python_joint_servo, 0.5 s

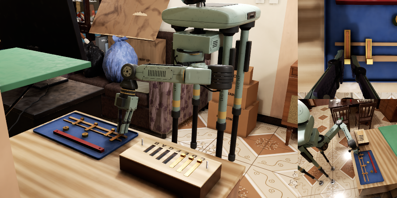R joints -53 101 85 132 -84 -84 -81, 645 -88 38, 30 0 -95, 0 -100 0, 13. Torso joints 615. Base. Camera 1513 684 612, -76 -55 -35, -59 81 0
arm.servo_j([-0.918, 1.761, 1.476, 2.296, -1.470, -1.459, -1.411])
arm.gripper.move(0.013)
torso.move(0.615)
base.move(0.000, 0.000, 0.000)

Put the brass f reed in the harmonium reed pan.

arm.servo_j([-0.973, 1.798, 1.378, 2.268, -1.568, -1.491, -1.332])
arm.gripper.move(0.000)
